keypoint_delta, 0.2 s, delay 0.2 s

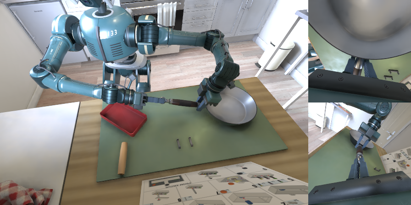R 9 493 388, 96 28 4, 23 -69 -69, 5. L 179 546 396, -28 96 -1, 3 -1 -100, 25. Base. Camera 1415, -3 79 61, 100 4 0

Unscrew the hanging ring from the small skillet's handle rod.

R495499500502499489501495515 L501500500499500525501500475
